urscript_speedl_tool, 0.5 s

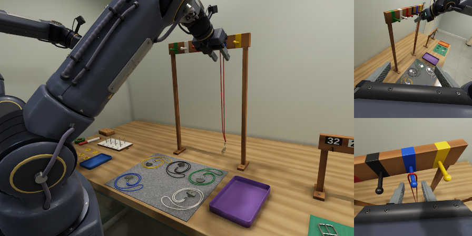R 167 -6 812, 53 62 58, 74 0 -67, 42. L -285 -44 871, 88 47 -8, -8 -3 -100, 110. Base. Camera 444, -2 26 96, 100 7 0

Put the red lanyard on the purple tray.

speedl(in_tool([-0.001, -0.001, 0.001, 0.00, 0.00, 0.00]), a=5) # right
rq_move(255) # right
speedl(in_tool([0.000, 0.000, -0.001, 0.00, 0.00, 0.00]), a=5) # left
rq_move(0) # left
set_base([0.000, 0.000, 0.000])
